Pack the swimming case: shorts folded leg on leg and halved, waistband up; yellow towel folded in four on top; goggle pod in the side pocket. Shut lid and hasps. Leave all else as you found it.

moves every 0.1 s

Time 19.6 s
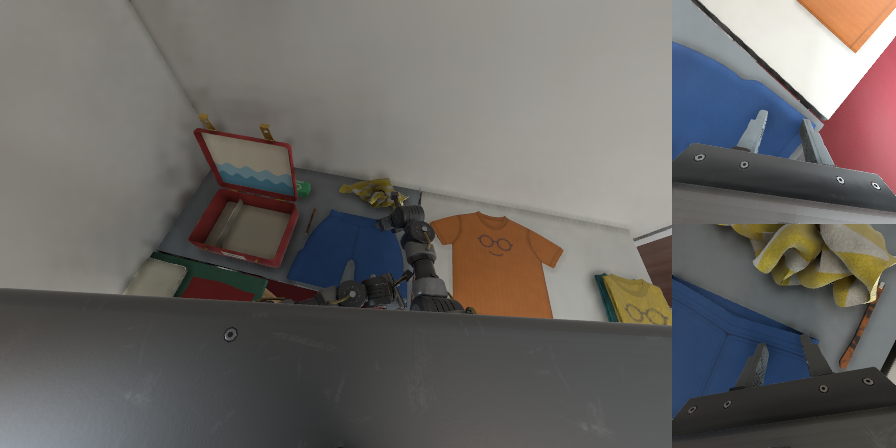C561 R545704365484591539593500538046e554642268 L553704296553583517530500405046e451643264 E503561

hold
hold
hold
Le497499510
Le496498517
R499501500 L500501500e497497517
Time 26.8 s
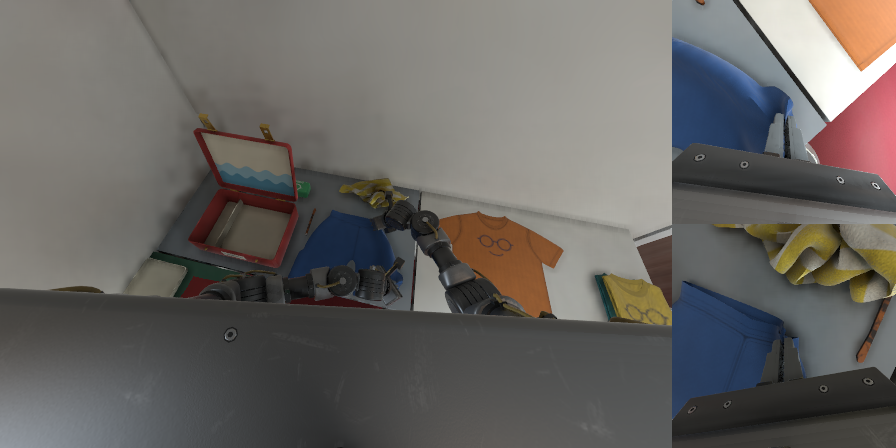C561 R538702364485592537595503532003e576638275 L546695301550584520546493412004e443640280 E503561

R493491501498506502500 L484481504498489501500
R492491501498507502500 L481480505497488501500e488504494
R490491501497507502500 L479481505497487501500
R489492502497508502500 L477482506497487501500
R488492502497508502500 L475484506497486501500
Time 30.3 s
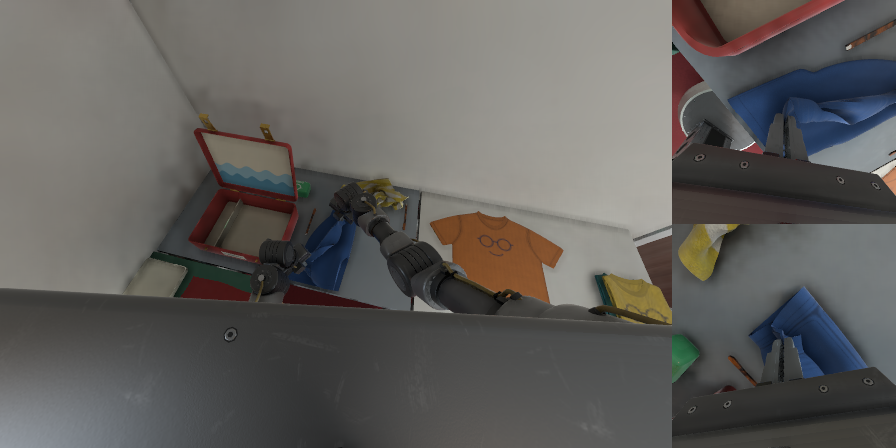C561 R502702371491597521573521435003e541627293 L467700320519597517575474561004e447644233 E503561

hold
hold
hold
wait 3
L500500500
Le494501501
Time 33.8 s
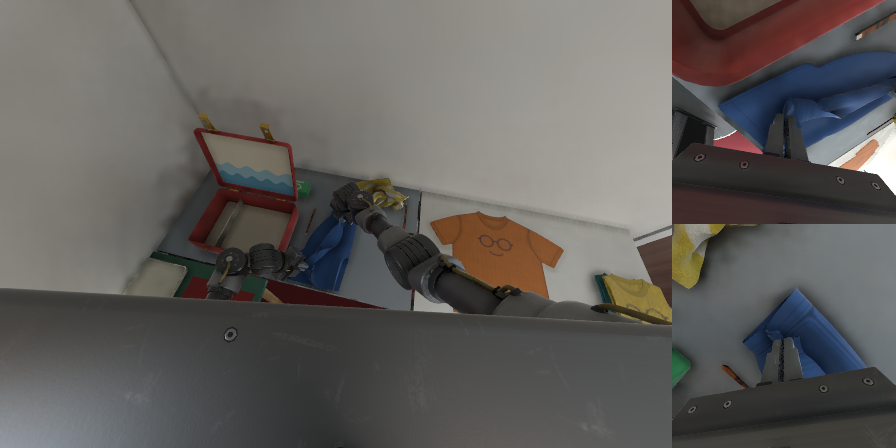C561 R504705370496598517571515431003e540624296 L468704320543588518567455559004e416645247 E503561

hold
R499499501501500500500 L499499500
R498497501 L498497499
R497496500501500500500 L497496499
R496494500501500500500 L495495498
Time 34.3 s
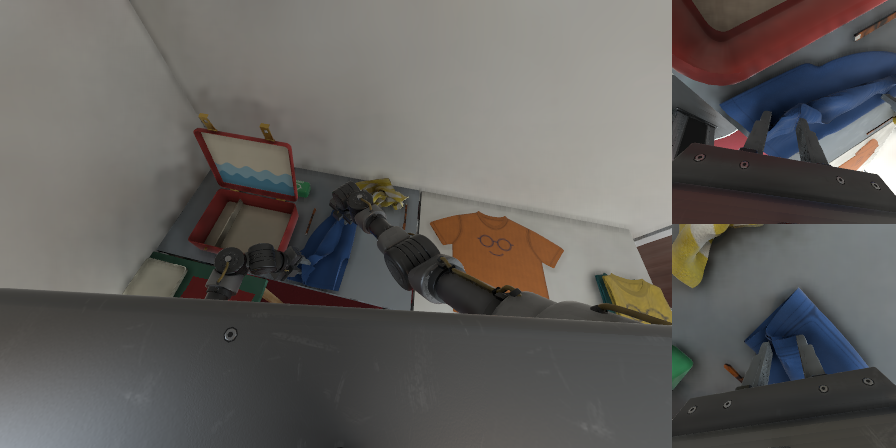C561 R503704371496598518571515431035e540624296 L467703319543588518567455559036e415645247 E503561

R495491501502500501500 L493492498501500501500
R495488503503500502500 L491488498503499501500
R494484504e506502499 L490484498504499502500
R493481504502500502500e505501501 L489482497504499502500
R493481505502500502500 L489483499503499502500
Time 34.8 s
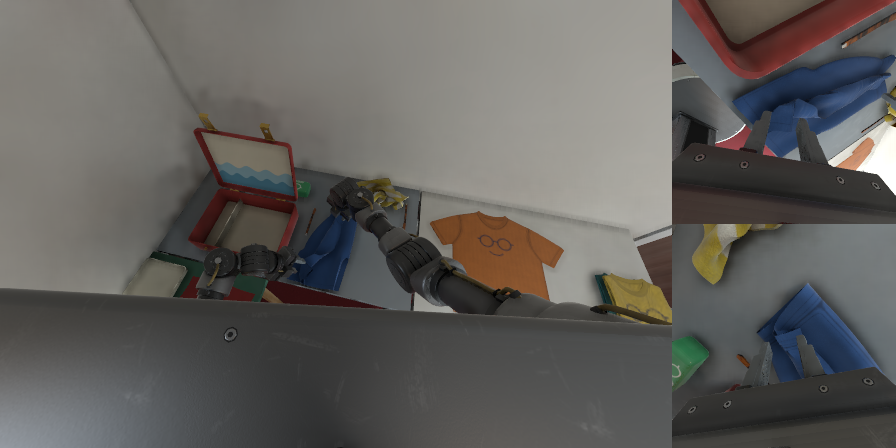C561 R500697372494597522571520432035e541625295 L463697318541588523567454558036e412645245 E503561

R495485503 L489486499502499501500e485496499
R496490503501500500500 L494491499e487496501
L497496499501500500500e493498500
Le499500500
hold
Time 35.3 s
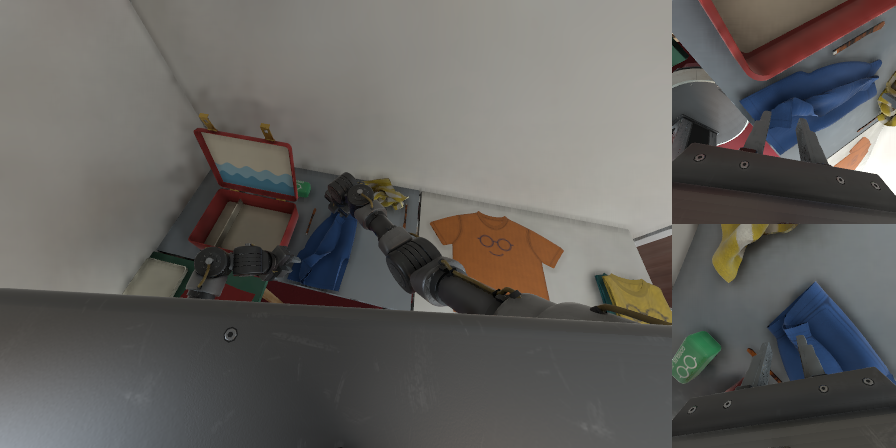C561 R499693373493597523570521432035e541625295 L460693318540588525567453557036e408644244 E503561

hold
hold
hold
hold
Re505498503
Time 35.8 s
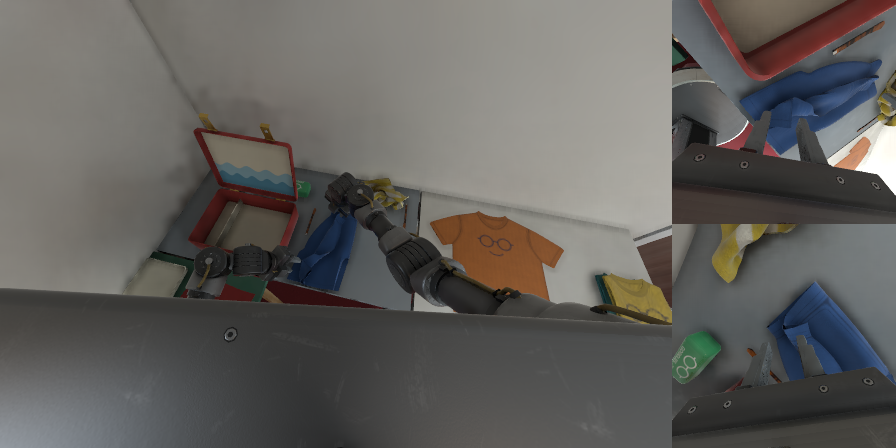C561 R498693373493597523570521432035e541625295 L460693318540588525567453557036e408644244 E503561

Re510495509 L501500500
Re512492513
Re511491514
Re509488516
R501500499499501501540e509489514 L500500500500499501514
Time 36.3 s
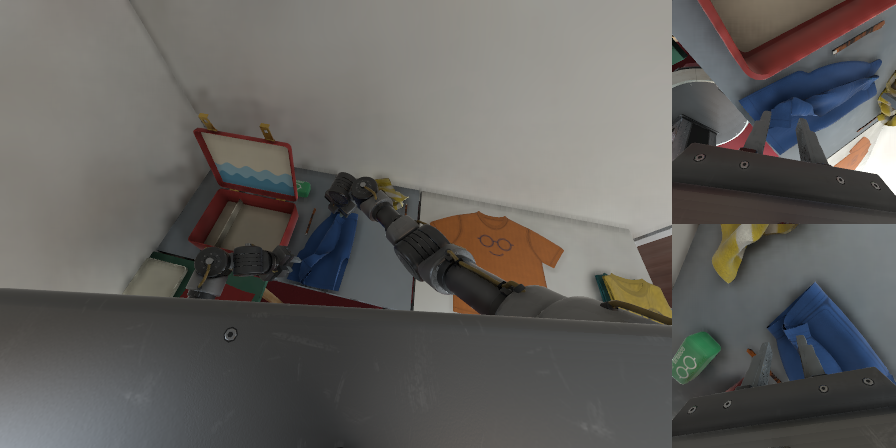C561 R499693373493597523570521432035e546622301 L460693318540588525567453557036e408644244 E503561

R502500497499504502540e506495506 L503499500500498501500
R504500495498507503540 L506499500500497502500
R505500493497509503538 L508499501499496503500
R505500492497511504500 L508500501499494504500
R504500492497512504500 L509500502500494504500
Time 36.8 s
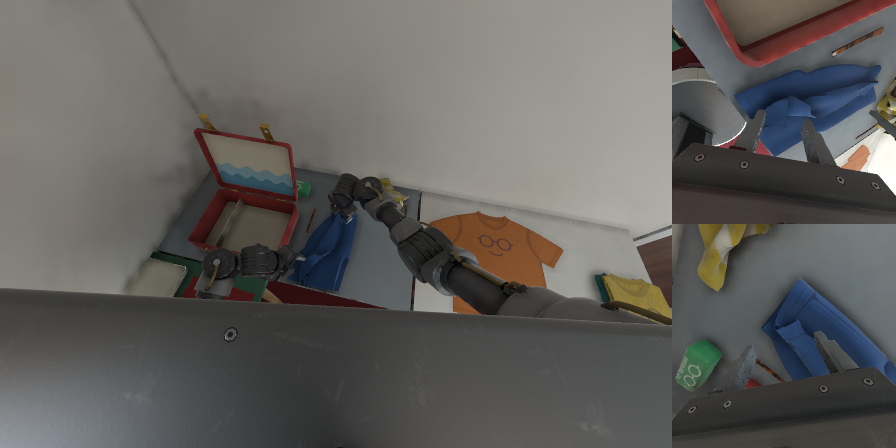C561 R500693370491597521559522422082e548623300 L463693318534590527565457563050e412644244 E503561

R505500492496514504500 L510501501500494504500
R505500491496515505500 L511500502500493505500
R506500491496516505500 L512500502500492505500
R507501491496516505500 L512500502500492505500
R506501490496517505500 L512500501500492505500
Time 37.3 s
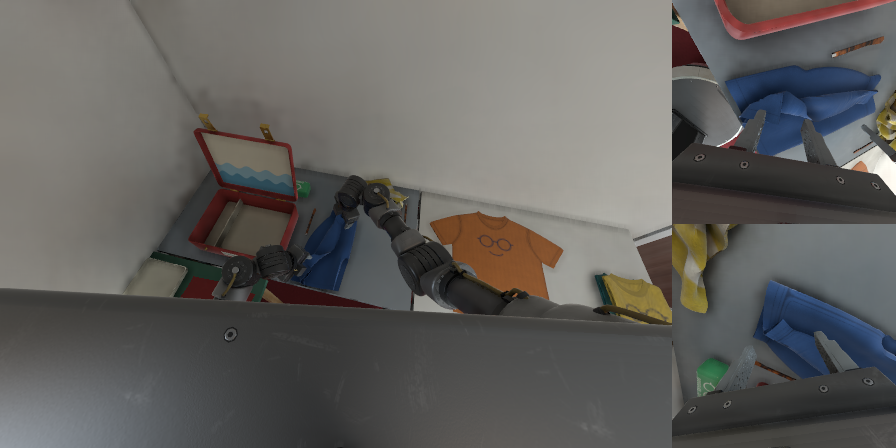C561 R503693366488598517534520408082e548628294 L469694319523593530560462571050e417645241 E503561

R506501490496518505500 L512500500500491505500
R505501490495518505500 L512500499499491505500
R505502489495517505500 L512501499497491505500
R505503488495517504500 L513502500496491504500
R506505488495517503500 L516503499495490503500
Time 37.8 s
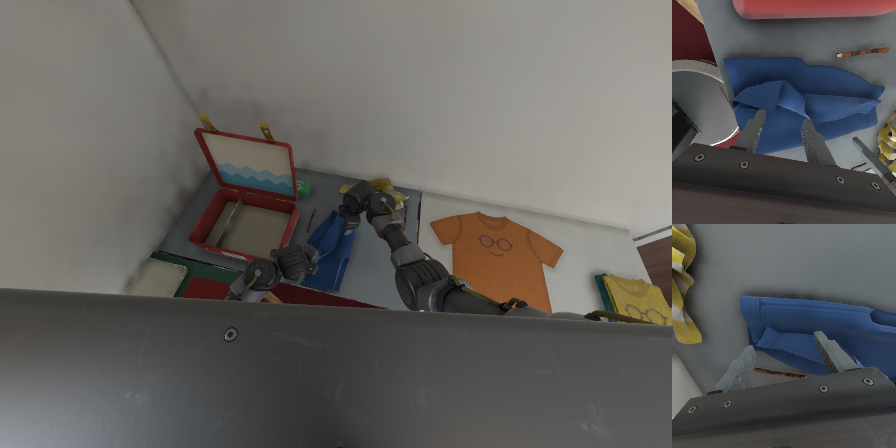C561 R506694360484598513504513401082e546633285 L475694319511595529551470580050e414645250 E503561

R507507488495516502500 L516505498494491502500
R506510487495515501500e501506491 L516507498493491502500
R506511488495515501500e503505494 L515508499493491502500
R505511490495515502500e504503497 L513508499493491502500
R504511492495515502500e502501498 L511509499494491502500
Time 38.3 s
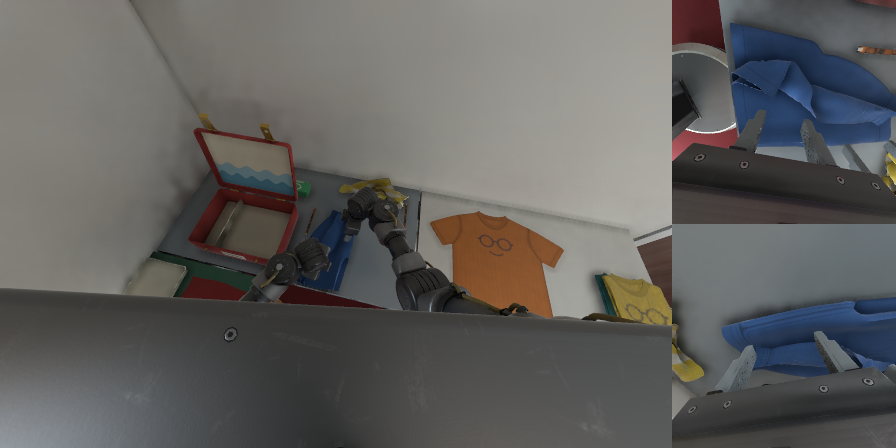C561 R509699355484598508477504403082e546635281 L482698318503598519538482591050e424646254 E503561

R502511494495514502500 L508509500494492502500
R500510497496511501500 L505509501494493501500
R498509499 L503509500494494500500
R497508501500502500500 L502510500495496500500
R496508501 L502510500495497500500
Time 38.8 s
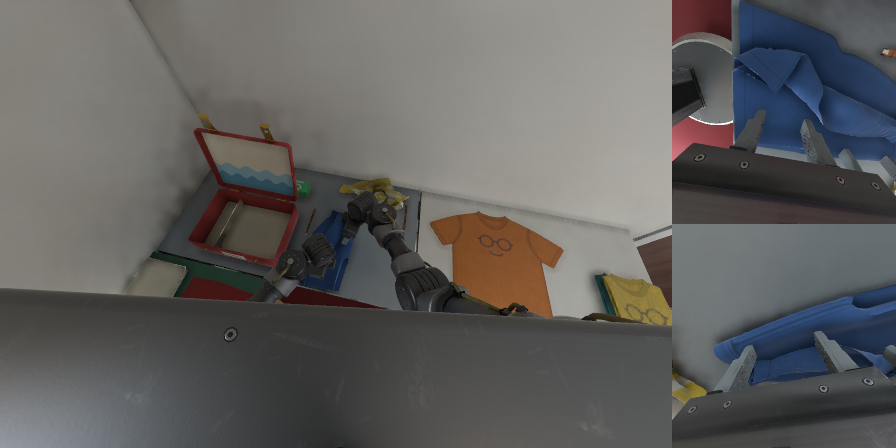C561 R508704354484598506465500406082e546635282 L485703318500600509529491595050e433646256 E503561

R494507501 L501510501496498500500
R493507502 L502510500496498500500
R492506502 L500509500496498500500
R493505502 L500508500497498500500
R494504502 L500507500498498500500
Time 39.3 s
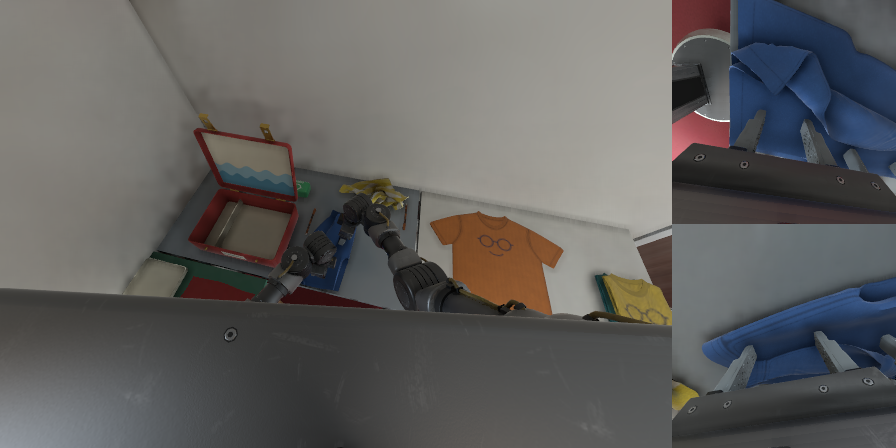C561 R505707355484598506465500406082e545633284 L485707318500600503526497597050e437646257 E503561

R497503501
hold
hold
R498500501 L498500500499500500500
R496500502 L496500501
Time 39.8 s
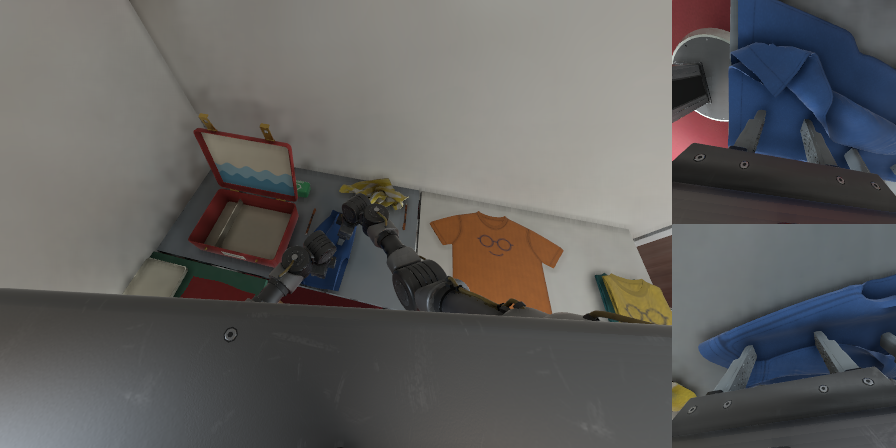C561 R504708355484598506465500406082e544633285 L485708319500600501525499597050e438646257 E503561

R493500503 L495501501499500500500
R492500502e499495509 L493501502499500500500
R491500502500500501500 L491501502
R492501503 L490500502
R490500504501500503500 L488499502
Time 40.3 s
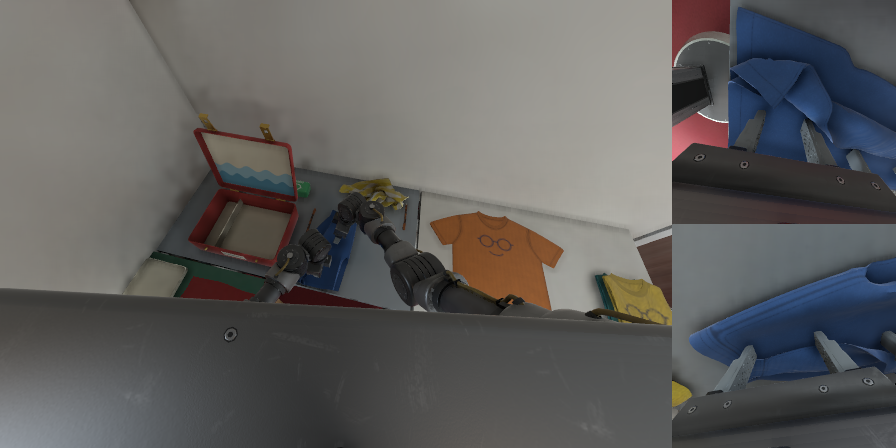C561 R500708357483598506465500406082e543631288 L481708320500600500525500597050e437646256 E503561

R489499504501500503500 L486499502
R488499504501500504500e498496505 L484500503
R488500504502500504500e500495507 L483500503
R488500505502500504500e500495507 L481500504
R488500505502500504500e498495507 L481499504
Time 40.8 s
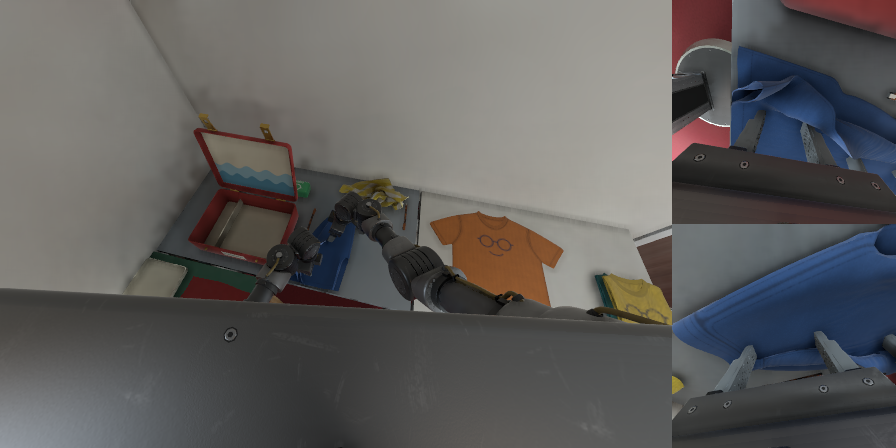C561 R494708359476597509465500406082e542628291 L472708321500600500525500597050e436646254 E503561

R487499505501500505500e497495507 L481500503
R487498504502500505500e498495506 L482499503
R487498504502500505500e498495506 L482499503
R487499505502500506500e498495506 L483498503
R487499505502500506500e497495507 L484499502
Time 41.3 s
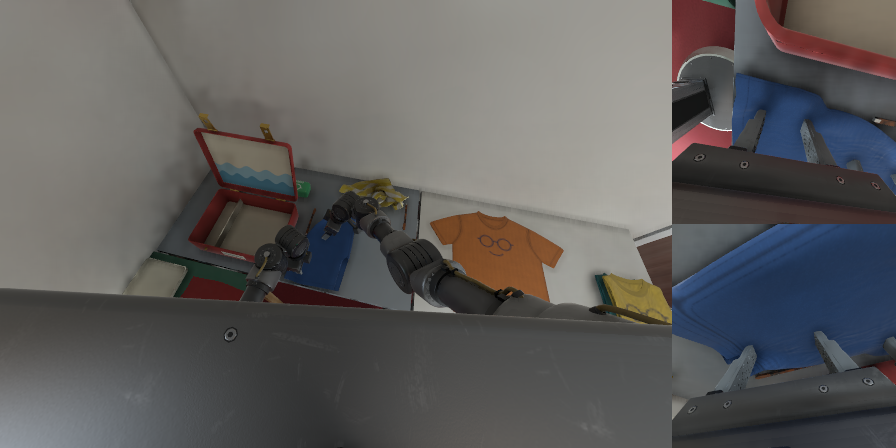C561 R488707361468594512465500407082e541626294 L464707323501600500525500597050e434646252 E503561

R487497505502500506500e498494506 L485498502
R488497504502500505500e498494506 L485498502
R489498504502500505500e498495506 L486498501
R490498504502500504500e498496505 L488498501
R491498504501500504500e496496504 L489498502
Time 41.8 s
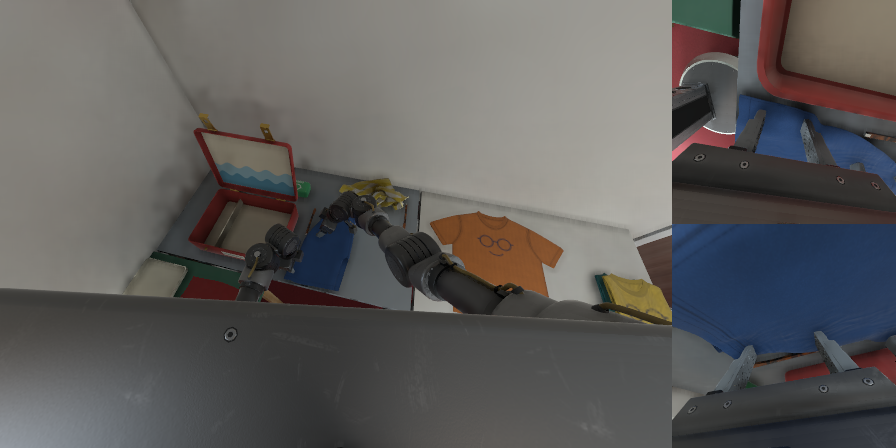C561 R482706364461591515465500406082e540623297 L457707323500600500525500597050e434646250 E503561

R492498503501500503500e496495504 L490498502
R493499502501500503500e497495505 L491498501
Re499497504
hold
hold
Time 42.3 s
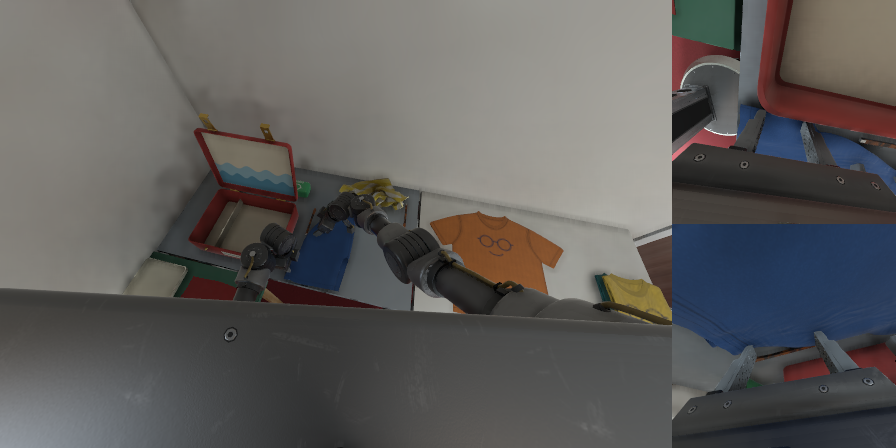C561 R480706364458589516465500406082e539621299 L454706324500600500525500597050e434646250 E503561

hold
R500500500
R500498500500499500464 L500499501500500500504
R502495500501498499500 L500497501501500500500
R504492499502497498500e505511489 L501495502502500500500
R505491498503497497500e505514486 L501495502502500500500
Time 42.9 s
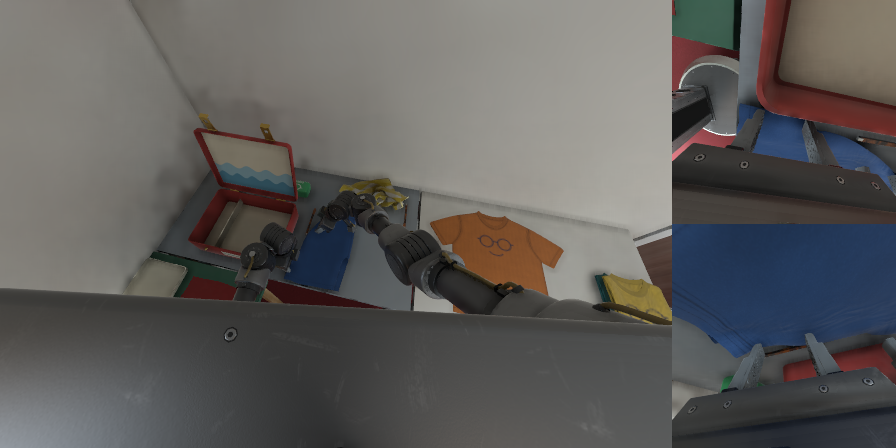C561 R480704364458589516467502406050e540623297 L454705324500600502525498597054e434646250 E503561

R506490497503496497500e505513486 L501494502503500499500
R507489498503496497500e506510488 L501493503503500499500
R508489497503496497500e506511487 L502493504503500499500
R509488497504495497500e506511486 L503493505503500500500
R511489496504495497500e510509489 L504493505504500499500
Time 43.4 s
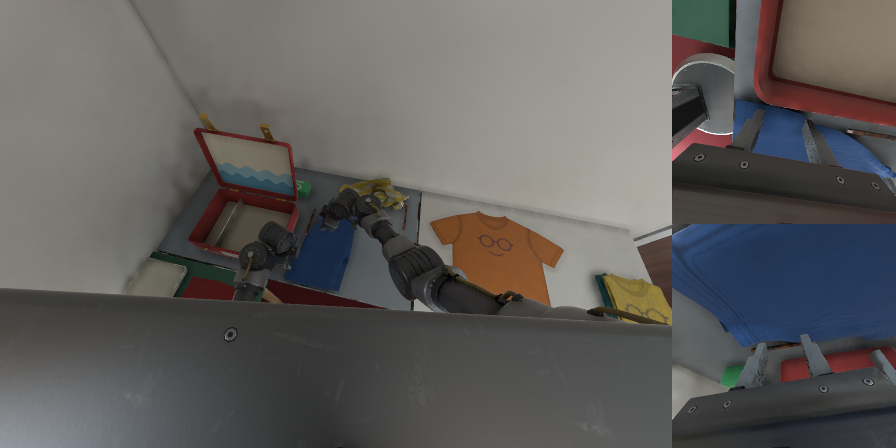C561 R484699363462591519474509404046e543629290 L455702326501600506525493597054e434646249 E503561

R512489495504495497500e513507492 L504493506504500499500
R513488495504494496500 L504493506504500499500
R514488494504494496500 L504492507504500499500
R516489494505492495500 L505491508504500499500
R519489493506489493500 L507491510
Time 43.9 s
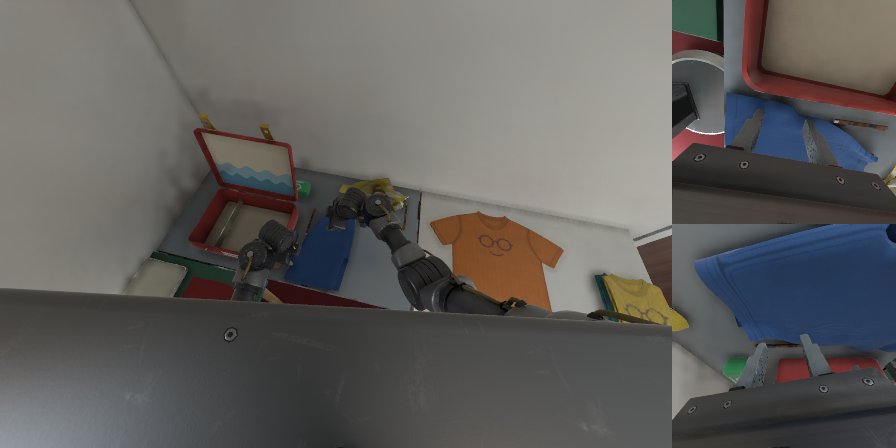C561 R491693360466591522485518403046e549633286 L457698329503599513525486596054e433646249 E503561

R522489492507487491500 L509491512502499500500
R525490491507485490500 L512492514
R528490490508485490500 L514492514501499500500
R530490489508485490500e524506493 L517491516501499499500
R532491487507485490500e524505492 L518491517502499499500
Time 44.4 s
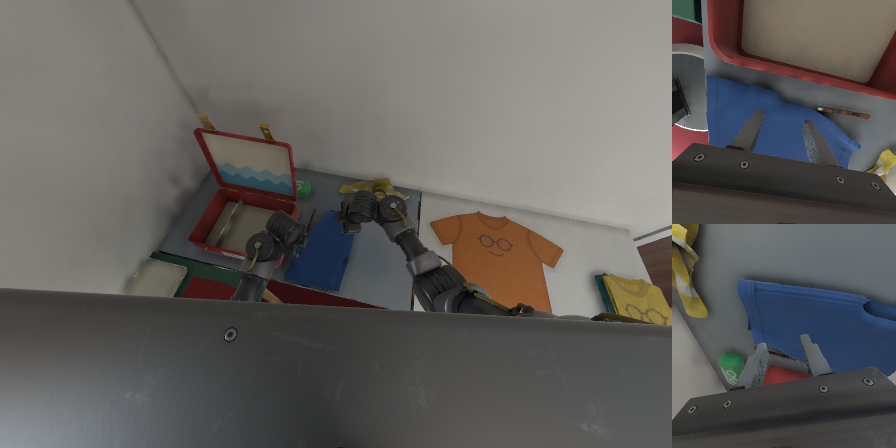C561 R503688355475593527512531406046e559636282 L463694336503599516523484596054e435646256 E503561

R535491487507484489500 L519491518
R536491487508484490500 L520492518502500500500
R536491486508484489500 L521492519502499499500
R536491487508485490500 L520492519502499499500
R536492486507485489500e527501489 L520493519
